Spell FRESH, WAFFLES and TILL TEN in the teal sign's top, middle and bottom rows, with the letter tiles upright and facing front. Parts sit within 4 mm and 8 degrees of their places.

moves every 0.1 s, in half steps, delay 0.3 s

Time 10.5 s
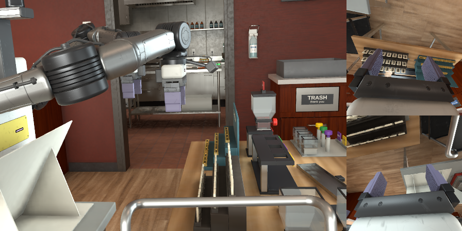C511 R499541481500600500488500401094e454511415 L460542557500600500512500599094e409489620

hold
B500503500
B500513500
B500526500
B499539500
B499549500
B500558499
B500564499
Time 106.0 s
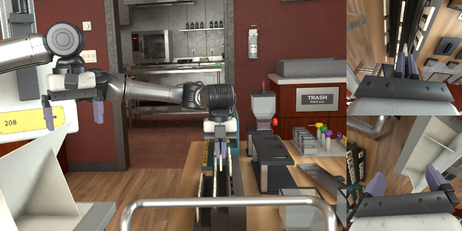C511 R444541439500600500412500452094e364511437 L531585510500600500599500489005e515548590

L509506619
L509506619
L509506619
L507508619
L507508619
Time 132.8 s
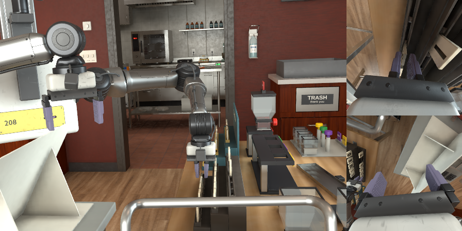C511 R444541439500600500412500452094e364511437 L517612539500600500599500489018e509533614

L500500500500500500482
hold
hold
hold
hold
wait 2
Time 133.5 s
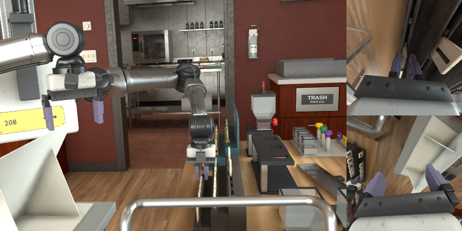C511 R444541439500600500412500452094e364511437 L517614539500600500599500489018e509534614

hold
L500494500
L500484500
L498470502
L492458502
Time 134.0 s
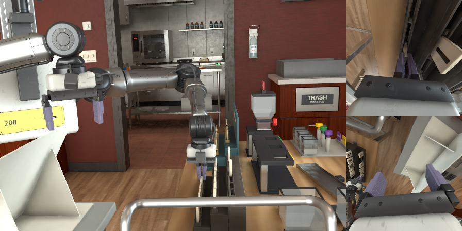C511 R444541439500600500412500452094e364511437 L517614539500600500599500489005e509534614

L486454507
L479460515
L484472533
L497484554
L513488575e465442546
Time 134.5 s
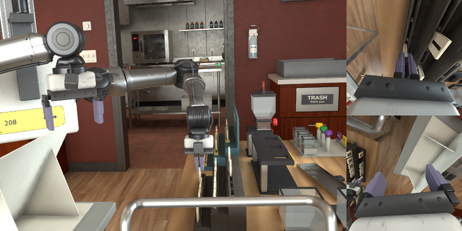C511 R444541439500600500412500452094e364511437 L515604541500600500599500489005e507528617

L528486592
L536484604
L539486611
L539486611
L539484611
